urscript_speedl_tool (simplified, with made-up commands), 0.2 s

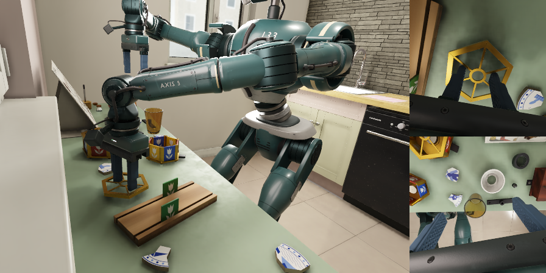R -239 106 909, 0 100 0, -67 0 74, 110. L -162 308 508, 0 100 -1, -83 0 56, 40. Base. Camera 339, 3 34 94, 100 -8 0

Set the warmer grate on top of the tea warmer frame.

right: speedl(in_tool([0.000, 0.000, 0.000, 0.00, 0.00, 0.00]), a=5)
right: rq_move(0)
left: speedl(in_tool([-0.035, 0.012, -0.167, 0.00, 0.00, 0.04]), a=5)
left: rq_move(168)
set_base([0.000, 0.000, 0.00])
